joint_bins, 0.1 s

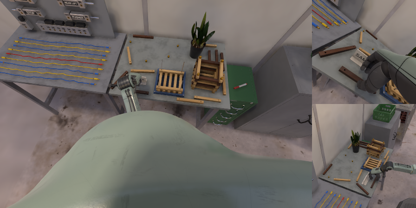R joints -7 8 96 -17 -71 27, 636 32 57, 0 0 -100, 94 -33 0, 36, tips 20 28 149, 31 83 150, 8 84 149, -14 48 79. Torso joints 779. Base. Camera 91 -12 878, 43 -8 -90, -19 -98 0

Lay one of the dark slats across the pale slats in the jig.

128 128 123 127 133 130 81 128 128 128 128 128 128 128 128 128 128 128 128 128 128 128 128
